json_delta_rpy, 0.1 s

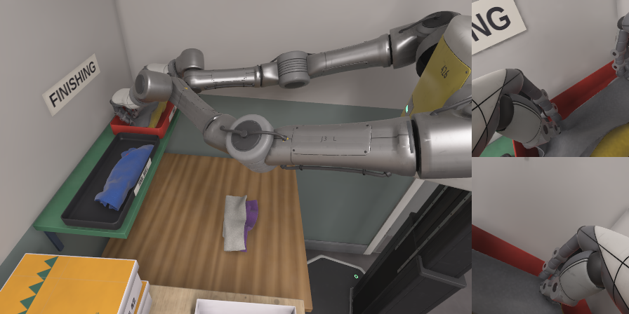R 969 -128 375, 43 5 -90, 90 3 43, 0, tips 18 45 134, 26 58 135, 7 60 136, -11 52 132. L 924 31 377, 21 -26 -94, -98 -4 -20, 0, tips 18 -47 133, 26 -61 136, 6 -59 135, -11 -53 131. Base. Camera 363 647 885, 22 -71 -66, -94 -33 4

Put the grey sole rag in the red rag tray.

{"right": {"position": {"x": 0.7, "y": 0.5, "z": -0.2}, "rotation": {"roll": 0.1, "pitch": -0.2, "yaw": 0.0}, "thumb": {"thumb_x": -1.0, "thumb_y": -8.5, "thumb_z": 2.5}, "index": {"index_x": 0.5, "index_y": 5.0, "index_z": 1.5}, "middle": {"middle_x": 0.4, "middle_y": 3.5, "middle_z": 1.0}, "ring": {"ring_x": 0.0, "ring_y": 4.1, "ring_z": 0.0}}, "left": {"position": {"x": 1.1, "y": -0.4, "z": 0.3}, "rotation": {"roll": 0.1, "pitch": -0.3, "yaw": 0.0}, "thumb": {"thumb_x": -1.0, "thumb_y": 8.1, "thumb_z": 2.5}, "index": {"index_x": 0.5, "index_y": -5.0, "index_z": 1.6}, "middle": {"middle_x": 0.0, "middle_y": -3.5, "middle_z": 1.0}, "ring": {"ring_x": 0.0, "ring_y": -4.1, "ring_z": 0.0}}}
